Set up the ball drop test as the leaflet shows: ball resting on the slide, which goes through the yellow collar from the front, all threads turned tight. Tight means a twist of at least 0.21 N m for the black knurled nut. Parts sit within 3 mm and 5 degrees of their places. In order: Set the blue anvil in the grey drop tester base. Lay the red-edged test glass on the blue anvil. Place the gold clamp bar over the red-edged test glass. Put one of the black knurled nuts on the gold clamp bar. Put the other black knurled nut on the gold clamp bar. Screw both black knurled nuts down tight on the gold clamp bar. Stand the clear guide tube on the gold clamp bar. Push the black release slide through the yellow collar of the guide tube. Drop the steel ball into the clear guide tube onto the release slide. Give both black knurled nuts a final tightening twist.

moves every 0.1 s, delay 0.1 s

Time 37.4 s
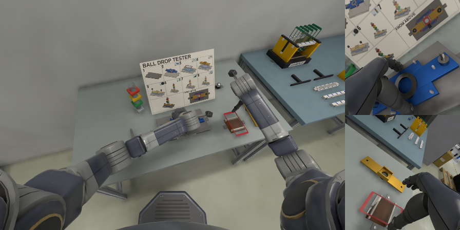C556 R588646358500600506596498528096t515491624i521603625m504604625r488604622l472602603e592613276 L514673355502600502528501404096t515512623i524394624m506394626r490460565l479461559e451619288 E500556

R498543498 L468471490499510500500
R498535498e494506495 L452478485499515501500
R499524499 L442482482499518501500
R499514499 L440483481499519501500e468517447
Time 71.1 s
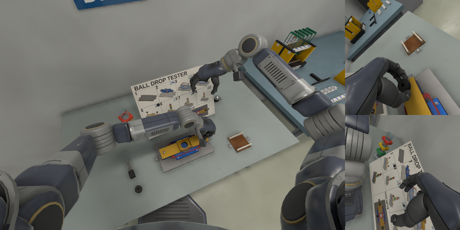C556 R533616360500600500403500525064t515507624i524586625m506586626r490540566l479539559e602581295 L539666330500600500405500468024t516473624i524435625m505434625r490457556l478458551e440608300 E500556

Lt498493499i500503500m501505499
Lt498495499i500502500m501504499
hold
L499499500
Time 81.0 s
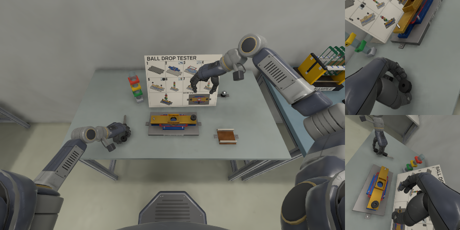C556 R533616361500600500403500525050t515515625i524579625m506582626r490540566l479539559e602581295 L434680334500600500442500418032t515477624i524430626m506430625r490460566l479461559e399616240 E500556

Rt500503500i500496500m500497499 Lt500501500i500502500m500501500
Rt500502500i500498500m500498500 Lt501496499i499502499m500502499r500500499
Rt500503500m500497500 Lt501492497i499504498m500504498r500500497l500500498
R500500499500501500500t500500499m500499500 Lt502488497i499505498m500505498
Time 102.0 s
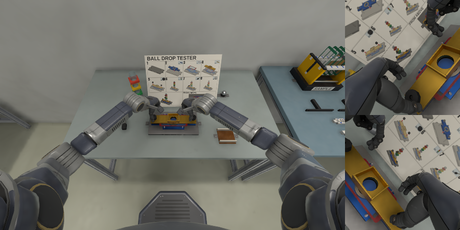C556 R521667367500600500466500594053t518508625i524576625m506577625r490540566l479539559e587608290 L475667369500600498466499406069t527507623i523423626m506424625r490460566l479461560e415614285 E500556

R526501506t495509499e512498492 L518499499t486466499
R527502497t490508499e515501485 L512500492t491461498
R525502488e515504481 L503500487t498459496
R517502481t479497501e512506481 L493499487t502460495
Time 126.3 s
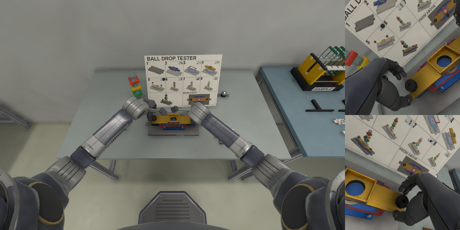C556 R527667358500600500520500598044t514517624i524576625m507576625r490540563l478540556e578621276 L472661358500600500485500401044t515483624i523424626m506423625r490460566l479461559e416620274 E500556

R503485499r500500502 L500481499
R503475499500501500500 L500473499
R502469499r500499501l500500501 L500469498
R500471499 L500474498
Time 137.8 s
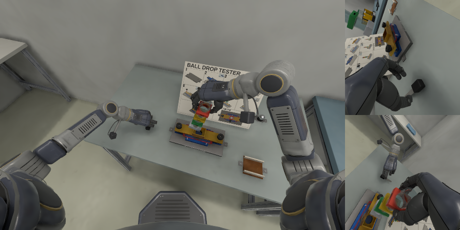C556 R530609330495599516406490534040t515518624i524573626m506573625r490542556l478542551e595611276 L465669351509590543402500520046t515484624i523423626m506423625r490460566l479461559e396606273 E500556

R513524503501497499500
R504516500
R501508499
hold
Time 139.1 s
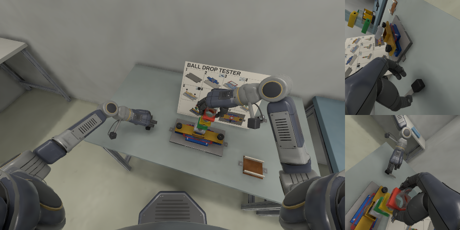C556 R536619332494599516405490529040t515518624i524573626m506573625r490542556l478542551e593618266 L465669351509590543402500520046t515484624i523423626m506423625r490460566l479461559e397606273 E500556

R499503498502500500500
R499503498
R499504499
R500505499
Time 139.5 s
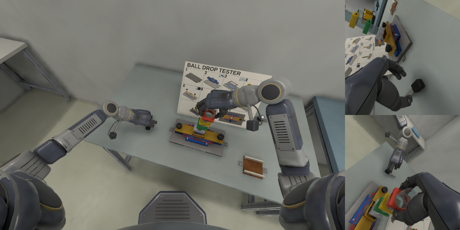C556 R536620332494598518405489529040t515518624i524573626m506573625r490542556l478542551e592619264 L465669351509590543402500520046t515484624i523423626m506423625r490460566l479461559e397606273 E500556

R500504498e501500497
R501502496
R503500495
R503499494
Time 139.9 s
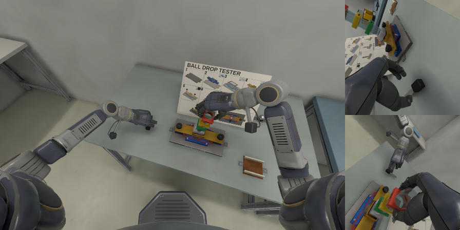C556 R536622331494598518405489529040t515518624i524573626m506573625r490542556l478542551e591620262 L465669351509590543402500520046t515484624i523423626m506423625r490460566l479461559e397606273 E500556

R502499495
R500501500498500499500
R497503506495500498500
R496503511493500497500
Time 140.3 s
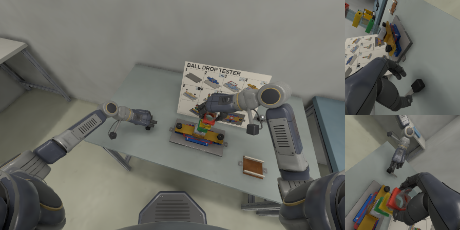C556 R536623330495598517405490529040t515518624i524573626m506573625r490542556l478542551e591620262 L465669351509590543402500520046t515484624i523423626m506423625r490460566l479461559e397606274 E500556

R495503514492500497500
R495503514492500497500
R495502512493500497500
R497500506
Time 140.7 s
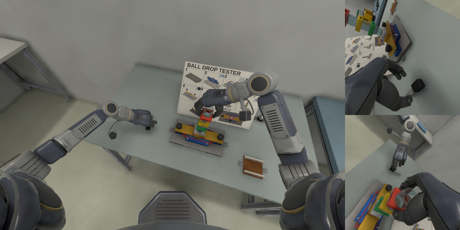C556 R535625336499600504404498529040t515518624i524573626m506573625r490542556l478542551e593614272 L465669351509590543402500520046t515484624i523423626m506423625r490460566l479461559e397606273 E500556

hold
hold
hold
R500499499
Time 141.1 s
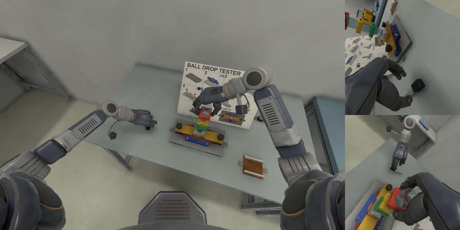C556 R534625337501600501404500529040t515518624i524573626m506573625r490542556l478542551e594612276 L465669351509590543402500520046t515484624i523423626m506423625r490460566l479461559e397606273 E500556

R500500499 L500504499
R500502499 L500513499
R500503499 L501518499
R500503499 L501519499
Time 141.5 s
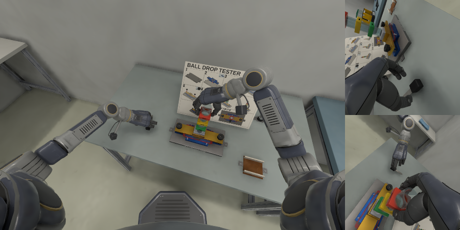C556 R534626337501600501404500529040t515518624i524573626m506573625r490542556l478542551e593613275 L465672351509590543402500520046t515484624i523423626m506423625r490460566l479461559e398607273 E500556

L500516499
R500500499 L500511499
L500506499
hold
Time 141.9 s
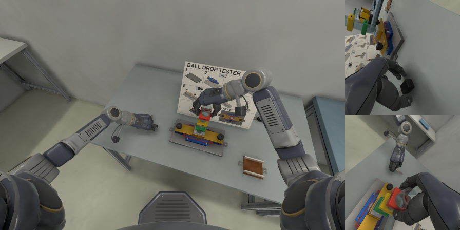C556 R534627338501600501404500529040t515518624i524573626m506573625r490542556l478542551e593613275 L465679351509590543402500520046t515484624i523423626m506423625r490460566l479461559e401610273 E500556

hold
hold
hold
hold
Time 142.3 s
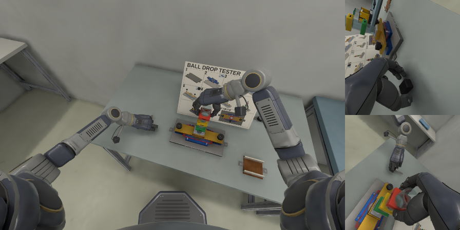C556 R534627338501600501404500529040t515518624i524573626m506573625r490542556l478542551e593613275 L465680351509590543402500520046t515484624i523423626m506423625r490460566l479461559e401611273 E500556

Li501499500
hold
hold
hold
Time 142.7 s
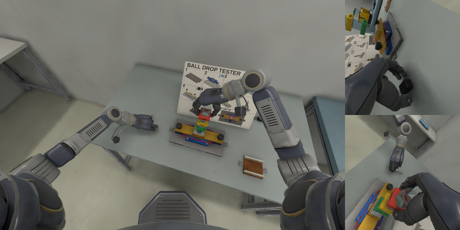C556 R534627338501600501404500529040t515518624i524573626m506573625r490542556l478542551e593613275 L465680351509590543402500520046t515484624i524423626m506423625r490460566l479461559e401611273 E500556

Li500500499
hold
Rt501515497i499492498m500493498 Lt500493500i500507500m500507500
Rt500503500i500499500m500499500 Lt500488500i500511500m500512500
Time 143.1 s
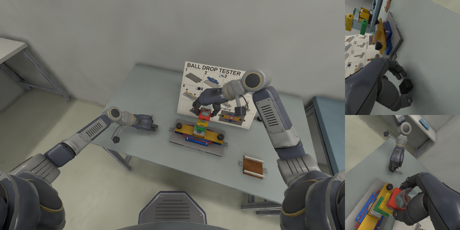C556 R534627338501600501404500529040t515518624i524573626m506573625r490542556l478542551e593613275 L465680351509590543402500520046t515484624i524423625m506423625r490460566l479461559e401611273 E500556

Rt500499500i500501500m500501500 Lt500489500i500511500m500512500
Rt500498500i500503500m500502500 Lt500490500i500512500m500512500
Rt500497500i500504500m500503500 Lt500491500i500510500m500505499
Rt500495500i500506500m500506500r500499501l500499501 Lt500501500i499500500m500501499
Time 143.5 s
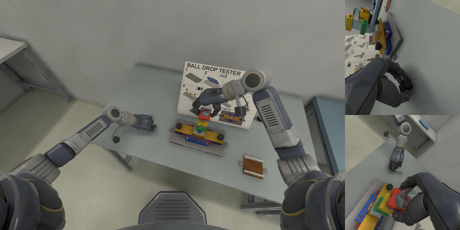C556 R534627338501600502404500529044t515516625i524575626m506575626r490542556l478542551e593613275 L465680351509590543402500520022t515472624i524435625m506436626r490460566l479461559e401611273 E500556

Rt500491500i500510500m500510500r500497503 Lt501493498i499501499m500503498r500500499
Rt500494500r500499506l501498505 Lt503484495i498505498m500508497r500500497l501499498
Rr500499505l501499504 Lt503477492i499510497m499511496
Rr500500505 Lr500500497l501500497
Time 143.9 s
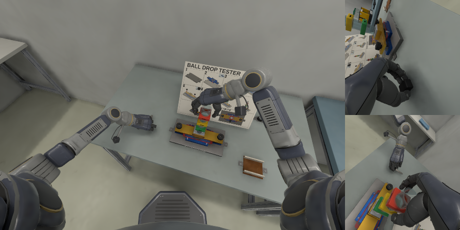C556 R534627338501600502404500529061t515508625i524585626m506585626r490540559l478540553e593613275 L465680351509590543402500520020t515471624i524436625m506437625r490460565l479461559e401611273 E500556

R500496498r500500504l500500502 Li499512496m499512495r500500497l500500498
R500485498r500500505 L500498499t502479493l500500498
R500473499r500500503l500500502 L500495499r500500497l500500498
R500464499l500500502 L500489499e495494503
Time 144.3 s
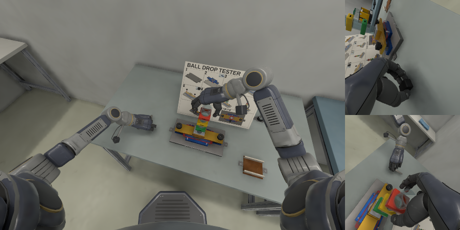C556 R534624337501600502404500529064t515507625i524586626m506586626r490540565l479540557e593612276 L465679351509590543402500520019t515470624i524437625m506437625r491460561l479461556e401611273 E500556

R502461494r500501499 L501485498t501483495i498508498m500509497r500500497l500499498e493492503
R509463483l500500501 L502483497t501485496l500499498
R518469470l500500501e516489493 L507481492r499499498l500499498
R526476457e530487474 L516477484500501500500l500499498
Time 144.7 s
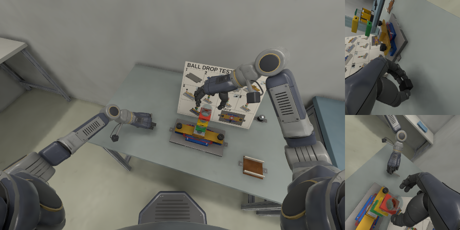C556 R536608334501600502404500529064t515507625i524586626m506586626r490540566l478540559e597605282 L466674350509590543402500520019t515471624i524436625m506437626r491460558l479460553e399608273 E500556

R533492455499501501500e533492457 L526474476
R538519469499503502500e515514446 L536472467500502500500t501484495i499507498m500508497r500499499l500499499
R539540486499508505500e491534440 L542470462500502500500
R539550496499515510500e471543438 L544471460500502500500
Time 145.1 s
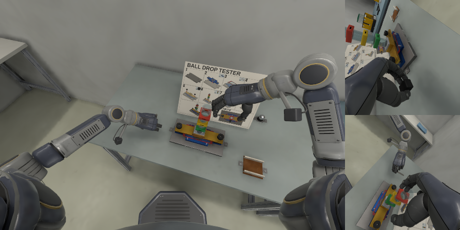C556 R549606319499600502405499532064t515507625i524586626m506586626r490541566l478539559e607605265 L476663341510590543402500522019t515471624i523437625m506438625r490459557l478459551e395605272 E500556

R539552499499520513500e457542443 L545472459500503500500r500498499
R538552499499521514500e446538457 L545473458
R537551498500521513500 L545475457499502499500
R534547498500519512500 L546477457499502499500
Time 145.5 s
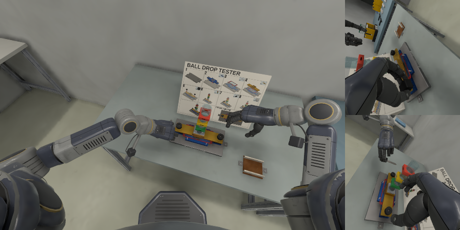C556 R565629318481598503419482556064t515507625i524586626m506586626r490541566l478539559e589623240 L496651323511590543403499526019t515471624i523437625m506437626r490457556l478458551e397605277 E500556

R529540499499516510500e461514499 L546478459500502500500
R523531499499513508500e470510506 L544480463500502500500
R515522499499509505500e481506505 L537484476
R509512499500505502500e491503504 L526490498500501499500
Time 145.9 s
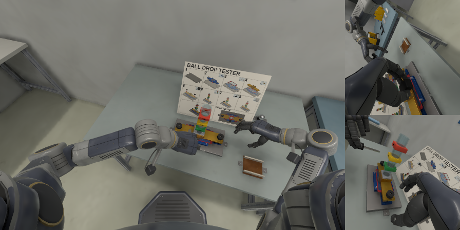C556 R578647318466593509440470574064t515507625i524586626m506586626r490541566l478539559e571630238 L517641306512590542404500529019t515471624i523437625m506437626r490457556l478458551e412612284 E500556

R504504499500502501500e496501503 L516495513
R500501499500501500500e499500501 L507498513
R499499499 L501499507t500484496
hold
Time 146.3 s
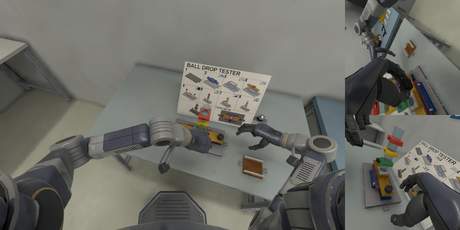C556 R580650318464593511444469577064t515507625i524586626m506586626r490541566l478539559e568631239 L525638308513590541404500530019t515471624i523437625m506437626r490457556l478458551e420612290 E500556

hold
hold
L500500499
L500500500
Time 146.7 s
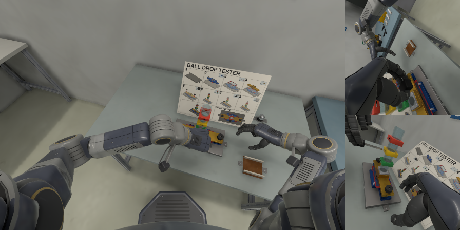C556 R580650318464593511444469577064t515507625i524586626m506586626r490541566l478539559e568631239 L525638308513590542404501530019t514471624i523437625m506437626r490457556l478458551e420612290 E500556

L501499503501502497500
L501499505501503495500
L501499504
L501500503
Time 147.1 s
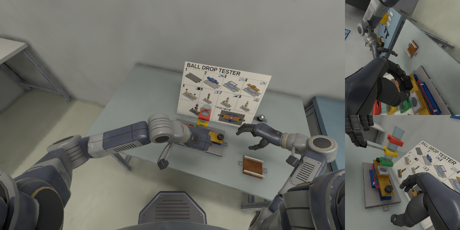C556 R580650318464593511444469577064t515507625i524586626m506586626r490541566l478539559e568631239 L526638310518589542405504532019t514471624i523437625m506437626r490457556l478458551e419612290 E500556

L500501502501500500500
hold
L499501499
L499502500
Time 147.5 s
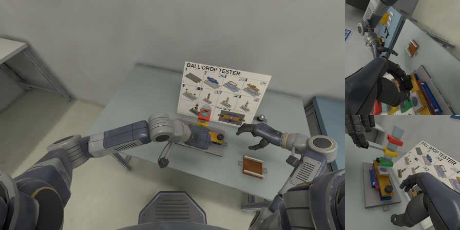C556 R580650318464593511444469577064t515507625i524586626m506586626r490541566l478539559e568631239 L526639311518589542405504532019t514471624i523437625m506437626r490457556l478458551e419612290 E500556

L500502500
L500501500
L500500502499500500500
L500499503
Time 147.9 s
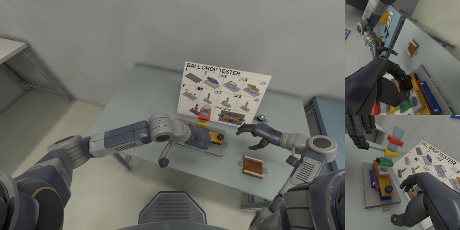C556 R580650318464593511444469577064t515507625i524586626m506586626r490541566l478539559e568631239 L526640312518589542405504532019t514471624i523437625m506437626r490457556l478458551e419612290 E500556

L500498501
hold
hold
hold
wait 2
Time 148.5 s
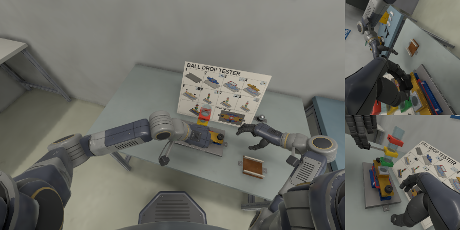C556 R580650318464593511444469577064t515507625i524586626m506586626r490541566l478539559e568631239 L527639313518589542405504532019t514471624i523437625m506437626r490457556l478458551e419611290 E500556

L499500498
hold
L499500499
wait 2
L500498504499500501500
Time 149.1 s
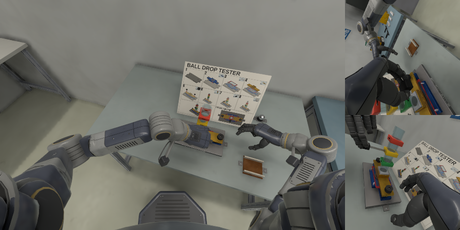C556 R580650318464593511444469577064t515507625i524586626m506586626r490541566l478539559e568631239 L527639312518589542405504532019t514471624i523437625m506437626r490457556l478458551e419611290 E500556

L502496508498500501500
L504497512498500500500
L504498515498500500500
L504499513
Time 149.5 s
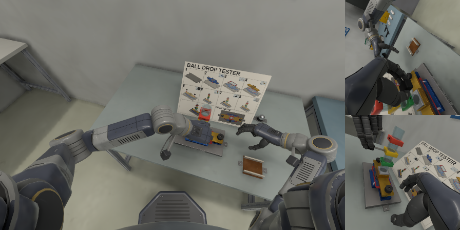C556 R580650318464593511444469577064t515507625i524586626m506586626r490541566l478539559e568631239 L528639317517590539405504532019t514471624i523437625m506437626r490457556l478458551e421609293 E500556

L503499511
L501500506501500500500
L500501502502500499500
L500501500504500499500
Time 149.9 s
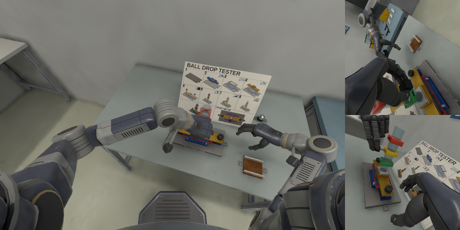C556 R580650318464593511444469577064t515507625i524586626m506586626r490541566l478539559e568631239 L529639321517590539405504532019t514471624i523437625m506437626r490457556l478458551e423608296 E500556

L500501499505500499500
L499501499504500499500
L499500500502500499500
L500499503
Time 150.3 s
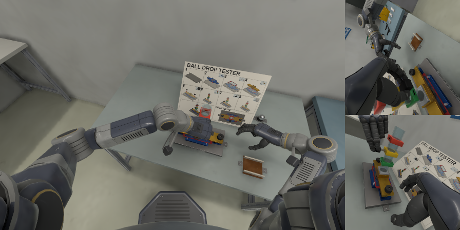C556 R580650318464593511444469577064t515507625i524586626m506586626r490541566l478539559e568631239 L529639322519588544405504532019t514471624i523437625m506437626r490457556l478458551e422609294 E500556

L501499504499500500500
L501499503
L500499500
hold
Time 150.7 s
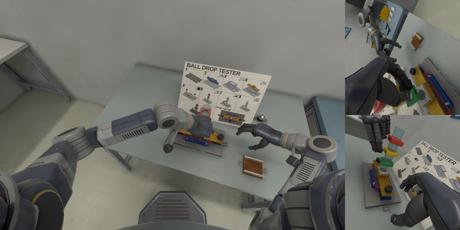C556 R580650318464593511444469577064t515507625i524586626m506586626r490541566l478539559e568631239 L530639323519588543405504532019t514471624i523437625m506437626r490457556l478458551e423608295 E500556

hold
L500499502499500500500
L501499505
L501499505
L501500504
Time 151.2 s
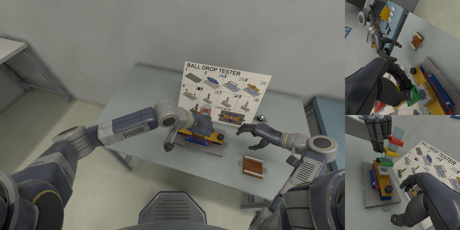C556 R580650318464593511444469577064t515507625i524586626m506586626r490541566l478539559e568631239 L530639324518589543405504532019t514471624i523437625m506437626r490457556l478458551e423608296 E500556

L500499502500500500500
hold
hold
hold
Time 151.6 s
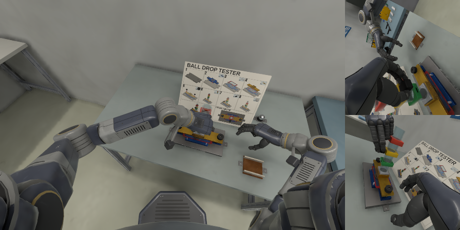C556 R580650318464593511444469577064t515507625i524586626m506586626r490541566l478539559e568631239 L531639326518589542405504532019t514471624i523437625m506437626r490457556l478458551e424607297 E500556

Rt500504500i500496500m500495500 Lt501492498i500503499m499504499
Lt501500500i500501500m500501500
Rt500504500i500496500 Lt500502500i500498500m500499500
Ri500499500 Lt500502500i500497500m500497500
Rt501507500i500497500m500496499r500500499l501500499 L499500499t500503500i500496500m500496500
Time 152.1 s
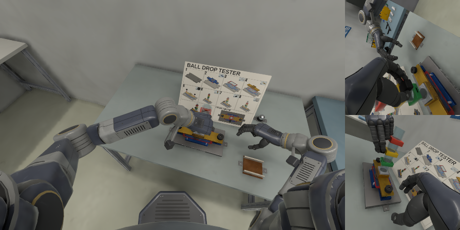C556 R580650318464593511444469577056t515511625i524583626m506581626r490541566l478539559e568631239 L531639326518589542405504532022t515473625i524436626m506437626r490457556l478458551e424607297 E500556

Rt500501500i500499500m500499500r500499500l501500500 Lt500507500i500493500m500491500r500501502l500501501
Rm500501500 Li500492500m500491499r500503503l500500503
Rr500500501 Lr500501505l500501503
Lr500501503l501502506
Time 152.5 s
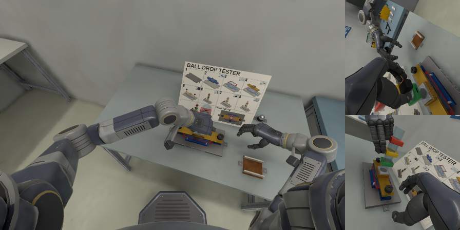C556 R580650318464593511444469577052t515514625i524581626m506580626r490540566l479539559e568631239 L531639326518589542405504532036t515479625i524429626m506428626r490458557l478459552e424607297 E500556

Lr500499505
Lr500501505l500500503
Ll500500502
R505500501500502499500 L498496494r500500502
